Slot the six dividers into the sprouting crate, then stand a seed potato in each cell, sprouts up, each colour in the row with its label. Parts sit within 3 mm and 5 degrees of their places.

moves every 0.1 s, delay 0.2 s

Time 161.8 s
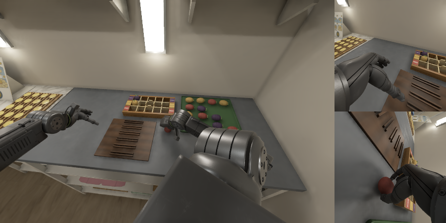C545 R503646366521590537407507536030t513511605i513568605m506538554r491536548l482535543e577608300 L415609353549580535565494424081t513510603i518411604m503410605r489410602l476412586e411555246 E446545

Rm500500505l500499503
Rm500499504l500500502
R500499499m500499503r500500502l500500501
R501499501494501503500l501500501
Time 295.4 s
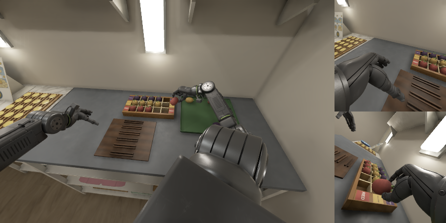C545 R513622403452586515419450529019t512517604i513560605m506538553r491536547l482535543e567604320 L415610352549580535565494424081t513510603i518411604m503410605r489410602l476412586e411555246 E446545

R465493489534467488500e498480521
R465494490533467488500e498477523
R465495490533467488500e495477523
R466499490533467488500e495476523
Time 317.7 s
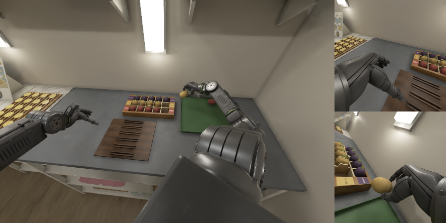C545 R531625422462587532441451564020t513517604i513560605m506537553r492535548l482535543e573598320 L415609352549580535565493424081t513510603i518411604m503410605r489410602l476412586e410554245 E446545

R468491484533468484500
R468492484534468484500
R469493484534468484500
R469494484533468484500
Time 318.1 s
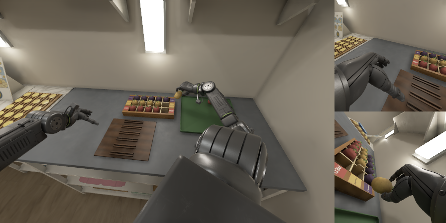C545 R519622417463576553414450511020t513517604i513560605m506537553r492536547l482535542e569602320 L415609352549580535565493424081t513510603i518411604m503410605r489410602l476412586e410554246 E446545

R469494484533468484500e490496511
R470497485533468484500e491495512
R471501485532469484500e491495512
R475510487527474486500e489498510
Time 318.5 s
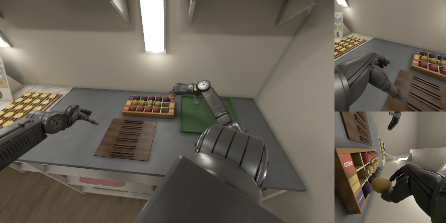C545 R510620413456563564410470468020t513517604i513560605m506537553r492536547l482535542e566602323 L415609352549580535565494424081t513510603i518411604m503410605r489410602l476412586e411554246 E446545

R482519490520481490500e488502507
R489521494512488494500e489503504
R495515496
hold
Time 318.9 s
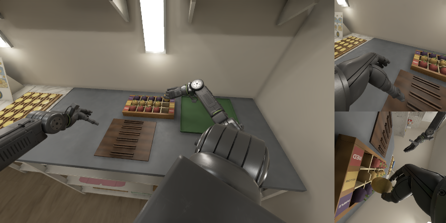C545 R501625409446550567422498438020t513517604i513560605m506537553r492536547l482535542e562603325 L415610352549580535565493424081t513510603i518411604m503410605r489410602l476412586e411555246 E446545

hold
hold
hold
hold
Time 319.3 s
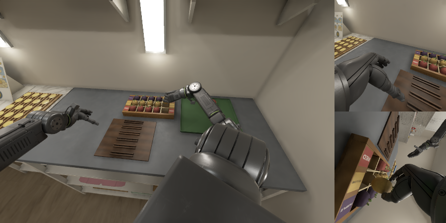C545 R501627409445550567423500436020t513517604i513560605m506537553r492536547l482535542e562603325 L415610352549580535565494424081t513510603i518411604m503410605r489410602l476412586e411554246 E446545

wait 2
R500507499
R500517500500500501500
R500525500
R500527500
R500523499
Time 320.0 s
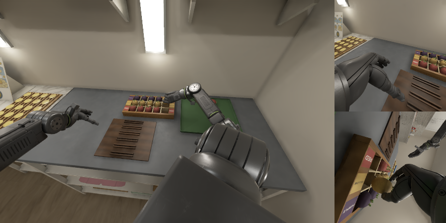C545 R500632410444550566423499436020t513517604i513560605m506537553r492536547l482535542e560604325 L415610352549580536565494424081t513510603i518411604m503410605r489410602l476412586e411555246 E446545

R500517498
R501509498
R501503498
hold
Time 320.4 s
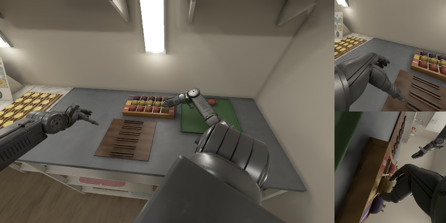C545 R501639410444550566423499436020t513517604i513560605m506537553r492536547l482535542e557606325 L415610352549580535565493424081t513510603i518411604m503410605r489410602l476412586e411554245 E446545

R500499498
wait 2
Rt501510498i501490498
Rt501500500i500499500
Rt500499500i500501500
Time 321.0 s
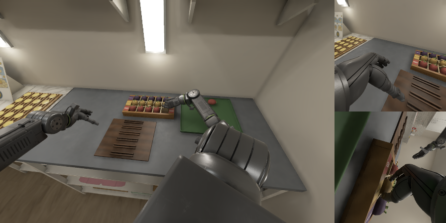C545 R501639410444550567423499436020t513517604i513561605m506537553r492536547l482535542e557606325 L415610352549580535565494424081t513510603i518411604m503410605r489410602l476412586e411555246 E446545

Rt500499500i500501500
Rt500499500i500502500
Rt500498500i500502500
Rt500492500i500508500m500499504r500499503l500499503
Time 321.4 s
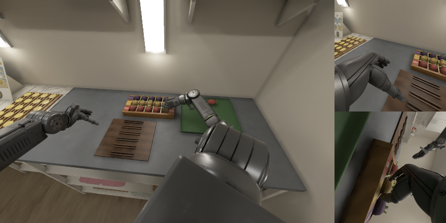C545 R501639410444550567423499436023t513514605i513563605m506537553r492536547l482535542e557606325 L415610352549580535565493424081t513510603i518411604m503410605r489410602l476412586e411555246 E446545

Rt500493500m500500505
Ri500506500m500500506r500498504l500499505
Rm500500505r500499504l500499503
Rm500500504
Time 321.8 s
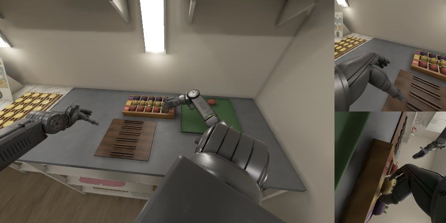C545 R501639410444550567423499436034t513507605i513571606m506537558r492535550l482534546e557606325 L415610352549580535565493424081t513510603i518411604m503410605r489410602l476412586e411555246 E446545

Rr500501503l500500501
R500492499r500500503l501500502
R501480499m499500501
R508469500497506501500
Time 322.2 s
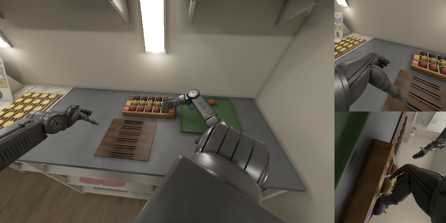C545 R500638410444550567423499436035t513506605i513572606m506537562r492534554l482533548e557606325 L415610352549580535565493424081t513510603i518411604m503410605r489410602l476412586e411555246 E446545

R521462501492516503500l500500501
R533465503487527506500
R543475505484535508500e531499476
R548485506482539509500
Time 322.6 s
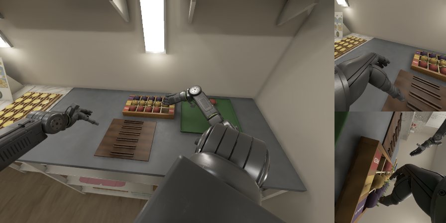C545 R505629410451553569417495445035t513506605i513572606m505537562r492534556l482533550e564605322 L415610352549580535565493424081t513510603i518411604m503410605r489410602l476412586e411555245 E446545

R551491508481541509500
R551493508480542509500
R551493509480542509500
R552494509481542509500
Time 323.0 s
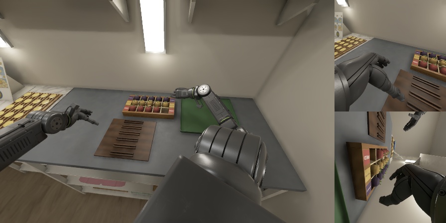C545 R521625413478565573403479489035t513506605i513572606m505537562r492534556l482533550e573603314 L415609353549580535565493424081t513510603i518411604m503410605r489410602l476412586e410555246 E446545

R552495510481542509500
R552496510481542508500
R552497511480542508500
R553498511480543508500
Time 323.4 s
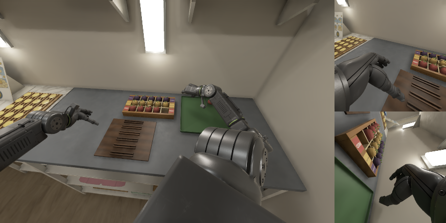C545 R542624417505582557416472547035t513506605i513572606m505537562r492534556l482533550e579600311 L415609353549580536565494424081t513510603i518411604m503410605r489410602l476412586e410555246 E446545

R554500512480543508500
R555501511480543508500
R555501511480543508500
R555504511480542507500
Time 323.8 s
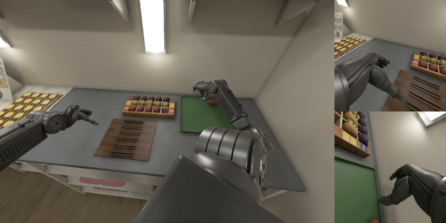C545 R560624420517594530452482586035t513506605i513572606m505537562r492534556l482533550e577598315 L415610353549580536565494424081t513510603i518411604m503410605r489410602l476412586e410555246 E446545

R554510511480541507500
R545517508483535506500
R532525504488524503500
R518524500493513501500
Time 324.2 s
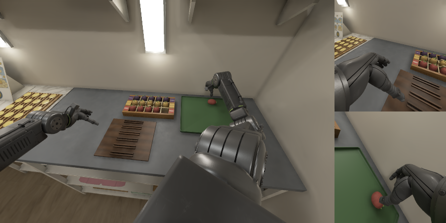C545 R578628423514599500497501600035t513506605i513572606m505537562r492534556l482533550e573592326 L415610352549580536565494424081t513510603i518411604m503410605r489410602l476412586e410555246 E446545

R508516498
hold
hold
hold
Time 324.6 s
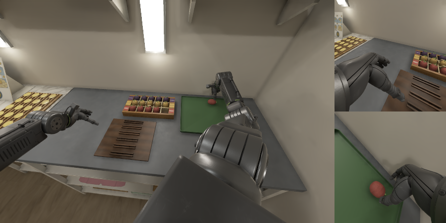C545 R582634423513599492508507599035t513506605i513572606m505537562r492534556l482533550e571590329 L415610352549580536565494424081t513510603i518411604m503410605r489410602l476412586e410555245 E446545

hold
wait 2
R501511498501501500500
R501523498
R501530497500501500500
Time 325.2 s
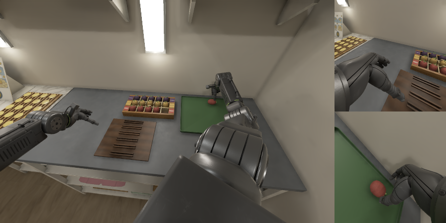C545 R582635424513599492509507599035t513506605i513572606m505537562r492534556l482533550e571591329 L415610352549580535565494424081t513510603i518411604m503410605r489410602l476412586e410555245 E446545

R501529497
R501520497
hold
hold
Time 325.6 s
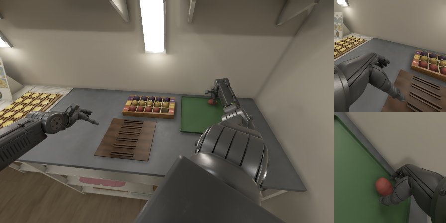C545 R582645423513599492509507599035t513506605i513572606m505537562r492534556l482533550e568593329 L415610352549580535565493424081t513510603i518411604m503410605r489410602l476412586e410555245 E446545

hold
hold
Rt500505500i500496500
hold
Ri500496500
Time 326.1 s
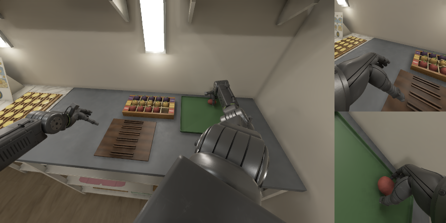C545 R583646423513599492509507599034t513507605i513571606m505537562r492534556l482533550e568593329 L415610352549580536565494424081t513510603i518411604m503410605r489410602l476412586e410555245 E446545

Rt500504500i500495500
Rt500504500i500495500
Rt500504500i500495500
Rt500504500i500499500
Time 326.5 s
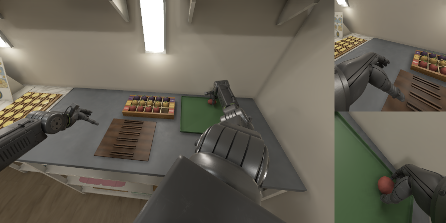C545 R583646423513599492509507599025t513513605i513565606m505537562r492534556l482533550e568593329 L415610352549580535565493424081t513510603i518411604m503410605r489410602l476412586e410555245 E446545

Ri500495499
Rt500511498i501487497m501500498r500500498l500500498
Rt501518496i502480495m501500497
R500494498t501519496r500500497l501500498
R500487498t501521495i502480495m500500497l501500498
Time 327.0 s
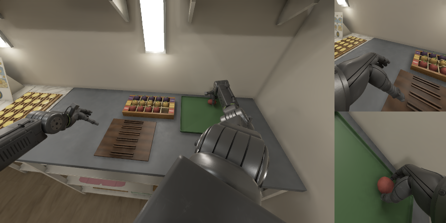C545 R583646423513599492509507599023t513514605i513563605m505537561r492534555l482533549e568593329 L415610352549580535565494424081t513510603i518411604m503410605r489410602l476412586e410555245 E446545

R495478493500498500500r500500498
R487470485500495500500m500500497r500500498l500500498
R476470471500491500500r500500498l500500498
R464478456500486500500
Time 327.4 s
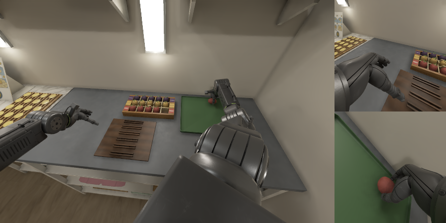C545 R582641422513599492508507599022t513515604i512562605m506537558r492534552l483533547e571593327 L415610352549580535565493424081t513510603i518411604m503410605r489410602l476412586e410555245 E446545

R456487445500482500500m500500498r500500498l500500498e519523455
R451494440500480500500e524513454
R450498439499479501500m500500498r499500498l500501499e529500457
R449502438499479501500e526496461
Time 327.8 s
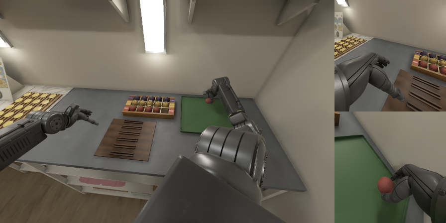C545 R567634407516599496489505599022t513515604i512562605m506537555r492534549l482533544e578600312 L415609352549580535565493424081t513510603i518411604m503410605r489410602l476412586e410555246 E446545

R449505438498479501500
R448506438498479501500m500501499r500501499l500501499
R453512444498481501500
R462520455499485501500
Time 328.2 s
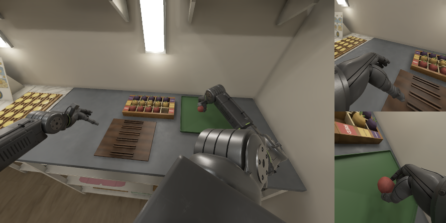C545 R550635387516599500466506594022t513515604i512562605m506537554r491534548l482534544e585600299 L415610353549580535565493424081t513510603i518411604m503410605r489410602l476412586e410555246 E446545

R475525469499490501500
R486524482499494501500
R494518491t500520495r500501499
R498510496
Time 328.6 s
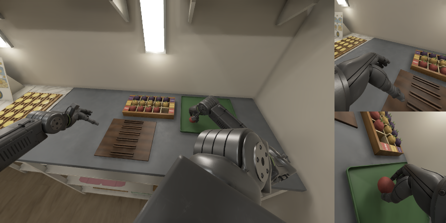C545 R540642376516599501454506588022t513515604i512562605m506538553r492535548l482535543e585603292 L415610353549580535565493424081t513510603i518411604m503410605r489410602l476412586e411555246 E446545

hold
hold
hold
hold
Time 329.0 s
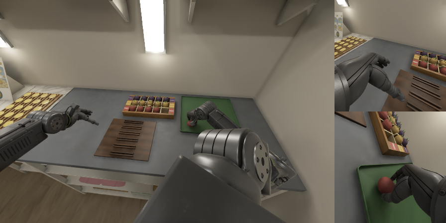C545 R539645374516599501452507587022t512515604i512562605m506538553r492536547l482535543e584604291 L415610353549580536565494424081t513510603i518411604m503410605r489410602l476412586e411555246 E446545

R500499499
R500499500
hold
R499499500
hold
R500499499
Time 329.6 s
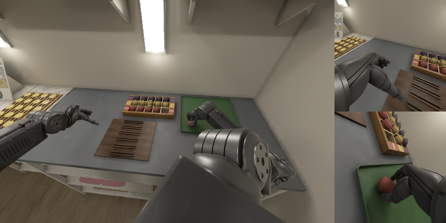C545 R539646375516599501452507587022t512515604i512562605m506538553r492536547l482535543e584604291 L415610353549580535565494424081t513510603i518411604m503410605r489410602l476412586e411555246 E446545

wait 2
Rt501510498i502490498
Rt501500500i500499500
Rt500499500i500501500
Rt500499500i500502500
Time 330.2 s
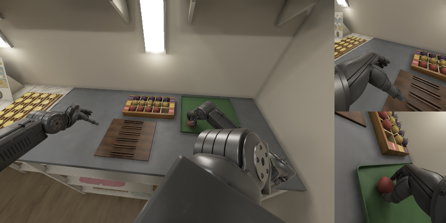C545 R539646375516599501452507587023t512514604i512563605m506538553r492536547l482535543e584604291 L415610353549580535565494424081t513510603i518411604m503410605r489410602l476412586e411555246 E446545

Rt500499500i500502500
Rt500498500i500502500
Rt500493500i500507500m500499503r500500502l500500502
Rm500500505r500499503l500499503
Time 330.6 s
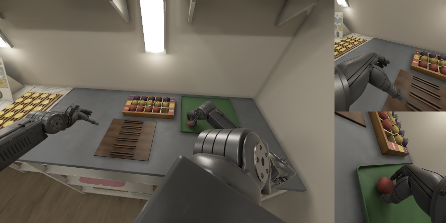C545 R539646375516599501452507587026t512512604i512565605m506538553r492536547l482535543e584604291 L415610353549580536565494424081t513510603i518411604m503410605r489410602l476412586e411555246 E446545

Ri501505500m500500505r500498506l500498505
Rm500500505
Rm500499504r500500503l500500502
Rm500499503r500500502l501500501
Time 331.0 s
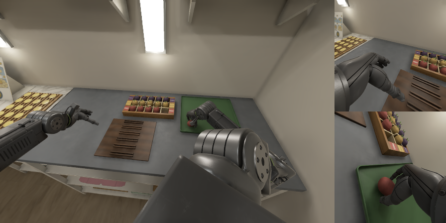C545 R539646375516599501452507587036t512506604i512572605m506537558r492534552l482533547e584604291 L415610353549580536565494424081t513510603i518411604m503410605r489410602l476412586e411555246 E446545

Rr500500502l501500501
hold
R502499499497501507500l500500501
R506500501492502520500m500500501r500500501l500500501
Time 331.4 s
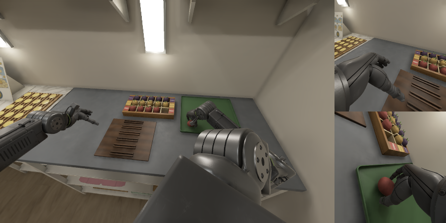C545 R539646375516599501452507587036t512506604i513572605m506536562r492534555l482533549e584604291 L415610353549580535565494424081t513510603i518411604m503410605r489410602l476412586e411555246 E446545

R509501503486503532500
R512501504483503540500
R513501505482504543500
R512501505483504543500
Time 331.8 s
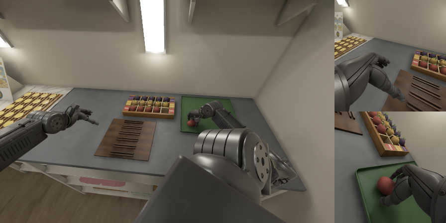C545 R541646375480597485453504588036t512506604i513572605m506536563r492534556l482533550e584604291 L415610353549580536565494424081t513510603i518411604m503410605r489410602l476412586e410555246 E446545

R509501504486504535500
R504500502492502522500
hold
hold
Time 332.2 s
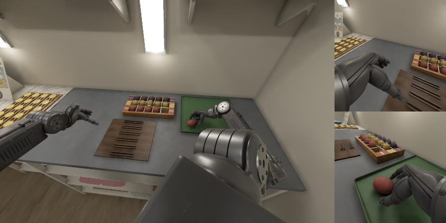C545 R542647377445579473455500589036t512506604i513572605m506536563r492534556l482533550e580607294 L415610353549580535565494424081t513510603i518411604m503410605r489410602l476412586e410555246 E446545

R500498498
hold
hold
hold
Rt500505500i500494500
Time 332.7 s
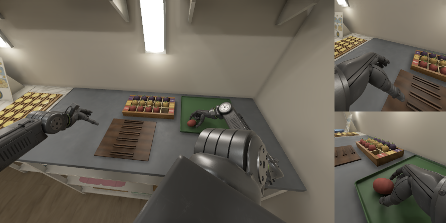C545 R542646377445579473455500589036t512506604i513572605m506536563r492534556l482533550e580607294 L415610353549580536565494424081t513510603i518411604m503410605r489410602l476412586e410555246 E446545

hold
Ri500494500
Rt500504500i500495500
Rt500504500i500495500
Rt500504500i500495500
